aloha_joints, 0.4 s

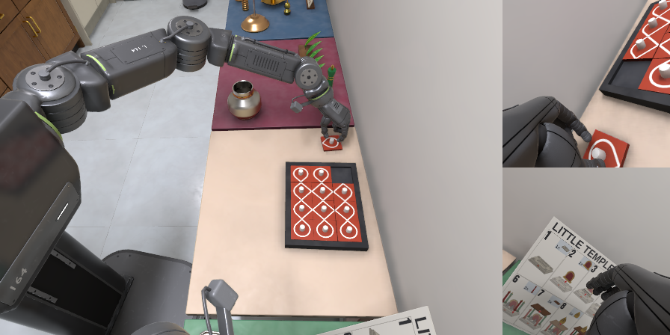R joints 120 38 -110 106 -103 68 -109, 556 -120 277, 0 0 -100, 100 0 0, 81, tips 13 -10 103, 18 89 104, 3 90 105, -11 90 102, -24 88 86. L joints 70 66 -89 60 113 -38 -35, 577 497 32, 0 0 -100, -96 28 0, 13, tips 13 -21 105, 13 -58 105, 6 -37 62, -8 -34 56, -18 -33 49. Torso joints 582. Base. Camera 531 -122 703, -19 57 -80, 97 22 -7
[1.224, 1.146, -1.555, 1.048, 1.973, -0.663, -0.612, 0.17, 0.013, -0.021, 0.105, 0.013, -0.058, 0.105, 0.006, -0.037, 0.062, -0.008, -0.034, 0.056, -0.018, -0.033, 0.049, 2.102, 0.668, -1.926, 1.855, -1.791, 1.192, -1.896, 1.00, 0.013, -0.010, 0.103, 0.018, 0.089, 0.104, 0.003, 0.090, 0.105, -0.011, 0.090, 0.102, -0.024, 0.088, 0.086, 0.582, 0.000, 0.000, 0.000]

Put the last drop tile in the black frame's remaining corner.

[1.188, 1.126, -1.541, 1.015, 1.997, -0.646, -0.648, 0.01, 0.012, -0.031, 0.105, 0.013, -0.050, 0.105, 0.006, -0.037, 0.061, -0.008, -0.034, 0.056, -0.018, -0.032, 0.050, 2.102, 0.668, -1.926, 1.855, -1.791, 1.192, -1.896, 1.00, 0.013, -0.010, 0.103, 0.018, 0.089, 0.104, 0.003, 0.090, 0.105, -0.011, 0.090, 0.102, -0.024, 0.088, 0.086, 0.582, 0.000, 0.000, 0.000]
